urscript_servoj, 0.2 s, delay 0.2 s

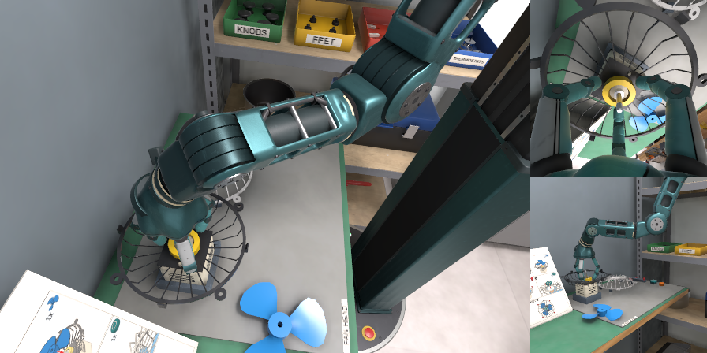R joints -33 15 81 -26 -66 -137, 472 198 115, -1 -1 -100, -99 12 1, 59, tips 0 -38 152, 33 19 152, -32 19 152. Torso joints 840. Base. Camera 373 426 578, -6 -63 -77, -100 0 8
servoj([-0.5684, 0.2591, 1.4186, -0.4600, -1.1572, -2.3834])
rq_move(154)
set_thumb([0.000, -0.038, 0.152])
set_index([0.033, 0.019, 0.152])
set_middle([-0.032, 0.019, 0.152])
set_torso([0.840])
set_base([0.000, 0.000, 0.0000])

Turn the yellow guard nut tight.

servoj([-0.4968, 0.2116, 1.4864, -0.1439, -1.0129, -2.9145])
set_thumb([0.000, -0.037, 0.152])
set_index([0.032, 0.018, 0.152])
set_middle([-0.032, 0.018, 0.152])
